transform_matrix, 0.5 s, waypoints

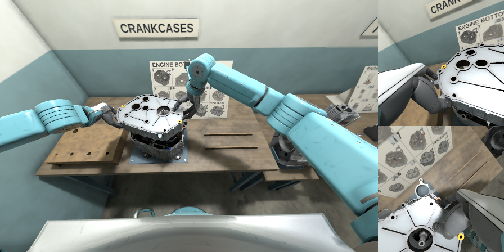R 512 38 255, -4 78 -62, 6 -62 -78, 25, tips 13 27 122, 22 68 124, 1 65 125. L 472 285 244, 16 -31 -94, -90 -44 -1, 31, tips 15 -19 124, 14 -84 124, 7 -45 63. Base. Camera 125 -1 654, 61 -1 -79, -2 -100 0
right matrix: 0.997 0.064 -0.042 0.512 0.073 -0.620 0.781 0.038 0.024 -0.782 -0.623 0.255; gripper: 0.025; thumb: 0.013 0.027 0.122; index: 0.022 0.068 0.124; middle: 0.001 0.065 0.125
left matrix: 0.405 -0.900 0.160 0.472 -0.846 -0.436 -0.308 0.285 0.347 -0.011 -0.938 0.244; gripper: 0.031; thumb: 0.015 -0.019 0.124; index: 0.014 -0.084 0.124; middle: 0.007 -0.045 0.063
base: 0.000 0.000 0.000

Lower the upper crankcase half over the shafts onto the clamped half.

right matrix: 0.996 0.058 -0.060 0.503 0.084 -0.656 0.750 0.036 0.004 -0.752 -0.659 0.252; gripper: 0.010; thumb: 0.018 0.073 0.098; index: 0.020 0.039 0.113; middle: 0.005 0.045 0.113
left matrix: 0.394 -0.908 0.145 0.472 -0.855 -0.420 -0.306 0.287 0.338 -0.003 -0.941 0.249; gripper: 0.015; thumb: 0.021 -0.069 0.100; index: 0.024 -0.024 0.096
